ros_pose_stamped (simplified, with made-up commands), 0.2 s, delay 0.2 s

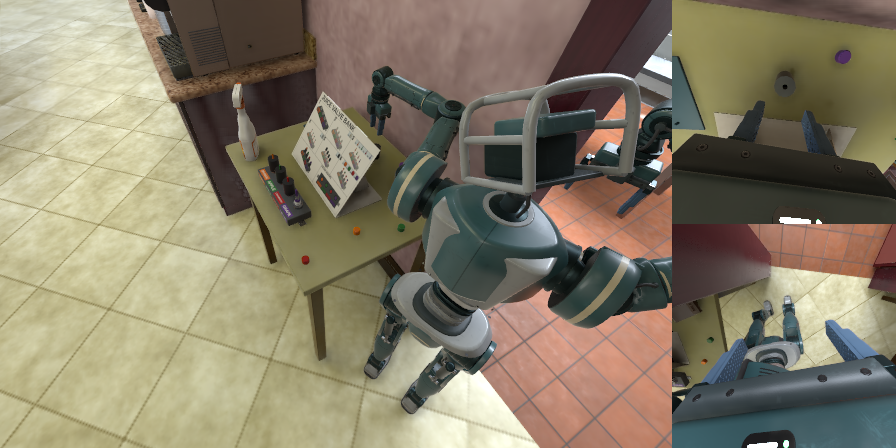R 279 -139 360, -1 0 -100, 0 -100 0, 110. L 403 588 151, -1 0 -100, -44 -90 0, 53. Base. Camera -536 -18 907, 47 41 -78, 66 -75 1
right_pose: {position: {x: 0.2791, y: -0.1390, z: 0.3600}, orientation: {x: -1.000, y: 0.000, z: 0.005, w: 0.002}}
right_gripper: {position: 0.1100}
left_pose: {position: {x: 0.4029, y: 0.5884, z: 0.1510}, orientation: {x: 0.974, y: -0.225, z: -0.002, w: 0.001}}
left_gripper: {position: 0.0528}
base: {forward: 0.0000, left: 0.0000, turn_left: 0.000}

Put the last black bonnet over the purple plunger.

right_pose: {position: {x: 0.2791, y: -0.1391, z: 0.3597}, orientation: {x: -1.000, y: 0.000, z: 0.006, w: 0.002}}
left_pose: {position: {x: 0.4121, y: 0.5832, z: 0.0898}, orientation: {x: 0.981, y: -0.195, z: 0.000, w: 0.003}}
base: {forward: -0.0001, left: 0.0000, turn_left: 0.000}
